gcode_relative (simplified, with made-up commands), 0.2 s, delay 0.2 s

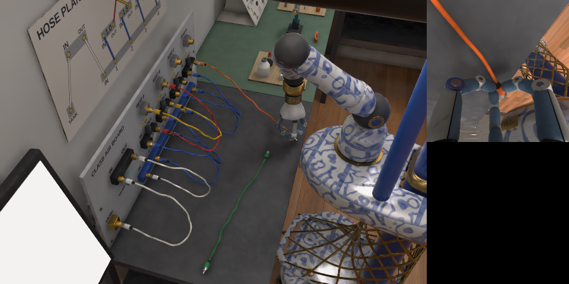R 301 -30 839, -19 22 -96, -98 -9 17, 8, tips 0 -11 130, 10 10 131, -10 -2 130. Base. Camera -54 1099 2029, 36 -59 -72, -86 -52 -1

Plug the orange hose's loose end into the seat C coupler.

G91 G1 X2.2 Y0.3 Z22.9 A0.0 B0.0 C0.5 S0.0
